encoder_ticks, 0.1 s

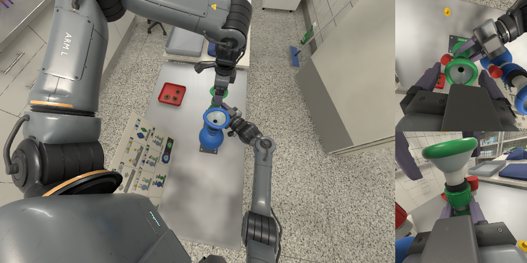R joints 38 -11 -36 53 -52 3 9, 516 273 923, 6 99 -14, 100 -6 0, 38. L joints 122 39 -128 98 -71 22 94, 516 276 1019, 0 0 -100, -77 -63 0, 94. Torso joints 400. Base. Head 49 67. Camera 198 44 1508, 25 29 -92, 76 -65 0
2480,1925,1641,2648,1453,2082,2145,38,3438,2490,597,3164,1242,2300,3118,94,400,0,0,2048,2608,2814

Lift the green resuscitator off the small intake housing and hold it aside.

2481,1925,1640,2648,1454,2083,2144,0,3467,2489,609,3158,1209,2327,3107,94,400,0,0,2048,2607,2814
